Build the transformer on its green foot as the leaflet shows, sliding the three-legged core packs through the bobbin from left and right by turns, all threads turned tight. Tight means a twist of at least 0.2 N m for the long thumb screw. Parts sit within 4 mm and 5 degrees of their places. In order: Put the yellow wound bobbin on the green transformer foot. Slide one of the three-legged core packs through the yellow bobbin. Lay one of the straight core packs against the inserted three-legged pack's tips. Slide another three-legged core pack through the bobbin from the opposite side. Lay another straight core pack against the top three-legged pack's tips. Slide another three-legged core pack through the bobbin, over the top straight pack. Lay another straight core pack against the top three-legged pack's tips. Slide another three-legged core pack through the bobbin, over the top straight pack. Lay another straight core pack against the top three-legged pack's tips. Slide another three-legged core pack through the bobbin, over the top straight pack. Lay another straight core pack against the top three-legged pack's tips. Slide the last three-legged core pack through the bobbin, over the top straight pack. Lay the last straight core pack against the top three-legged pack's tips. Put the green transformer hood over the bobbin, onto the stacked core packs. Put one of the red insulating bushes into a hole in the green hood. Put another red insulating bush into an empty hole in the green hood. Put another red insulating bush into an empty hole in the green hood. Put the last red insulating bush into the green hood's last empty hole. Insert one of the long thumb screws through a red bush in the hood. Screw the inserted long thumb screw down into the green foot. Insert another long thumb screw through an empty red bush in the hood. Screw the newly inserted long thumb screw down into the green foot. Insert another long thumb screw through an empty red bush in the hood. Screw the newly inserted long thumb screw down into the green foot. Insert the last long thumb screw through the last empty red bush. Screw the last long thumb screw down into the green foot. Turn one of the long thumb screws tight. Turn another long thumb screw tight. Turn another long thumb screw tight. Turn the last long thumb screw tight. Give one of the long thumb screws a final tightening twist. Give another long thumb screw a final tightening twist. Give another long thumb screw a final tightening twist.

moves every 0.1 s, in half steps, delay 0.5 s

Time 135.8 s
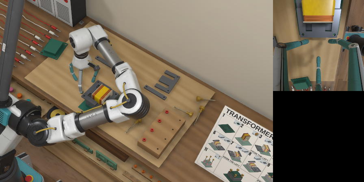C554 R462868527500600500409500460076t500456699i538522699m462522700e513803455

R506500494i502499501
R503498495t500498501i503499501
hold
Rt500499500i503499500
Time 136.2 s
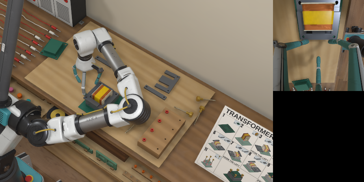C554 R466868524500600500408500460074t500456699i537523699m462522700e514805450

Ri502499500
hold
R496496501t500496500i505500500m498501500
R491492505t500490500i511503500m493504500
